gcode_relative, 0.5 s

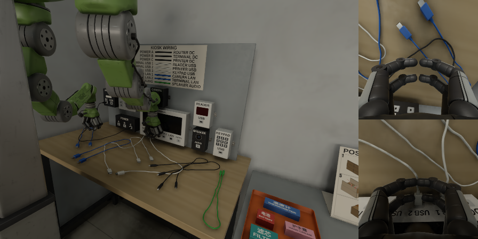R 605 59 896, 6 0 -100, 0 100 0, 0, tips 19 -8 130, 18 4 129, -18 14 130, -18 -14 130. L 423 397 924, 5 1 -100, -17 99 0, 3, tips 19 9 130, 18 -9 131, -18 -9 131, -18 9 131. Base. Camera -247 -581 1336, 85 46 -28, 49 -87 6

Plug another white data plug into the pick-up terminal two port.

T1 G91 G1 X-4.0 Y0.0 Z-2.1 A0.0 B0.0 C0.0 S26.3
T1 M100 (thumb) 0.3 -33.4 16.5
T1 M100 (index) 0.0 46.8 26.4
T1 M100 (middle) 0.0 37.7 24.3
T1 M100 (ring) 0.0 -36.6 24.1
T2 G91 G1 X0.3 Y0.0 Z-0.2 A0.0 B0.0 C0.0 S2.3
